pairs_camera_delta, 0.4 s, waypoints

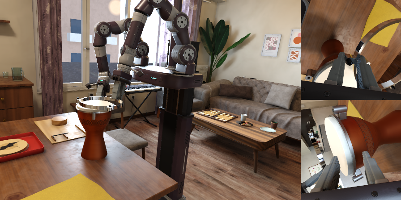R -281 -4 1166, 1 66 -75, -9 75 66, 47. L -157 -13 1008, -23 97 -5, -46 -15 -88, 26. Base. Camera 575, 8 -97 -24

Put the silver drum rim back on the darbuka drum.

R: position x=-1 y=-21 z=+32 rotation rx=-4.6 ry=-0.3 rz=-0.2 | L: position x=-32 y=-18 z=+83 rotation rx=-0.8 ry=+14.1 rz=+3.5 grip=-26 | base forward=+0 left=+0 turn_left=+0.0
